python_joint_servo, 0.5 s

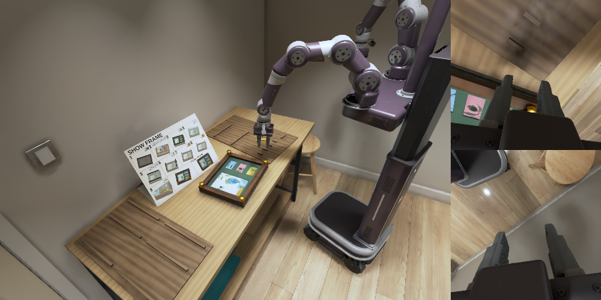R joints 18 9 7 135 1 29 -98, 315 -267 317, 1 0 -100, 98 -18 1, 50. L joints 39 44 38 76 0 22 -96, 378 448 102, 1 1 -100, -84 -54 -1, 35. Torso joints 837. Base. Camera -347 1212 870, 65 -46 -60, -63 -77 -9
right.servo_j([0.309, 0.160, 0.117, 2.358, 0.010, 0.499, -1.709])
right.gripper.move(0.050)
left.servo_j([0.684, 0.760, 0.668, 1.323, -0.001, 0.380, -1.678])
left.gripper.move(0.035)
torso.move(0.837)
base.move(0.000, 0.000, 0.000)

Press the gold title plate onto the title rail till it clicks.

right.servo_j([0.310, 0.159, 0.117, 2.359, 0.011, 0.499, -1.711])
left.servo_j([0.526, 0.813, 0.624, 1.261, -0.009, 0.434, -0.765])
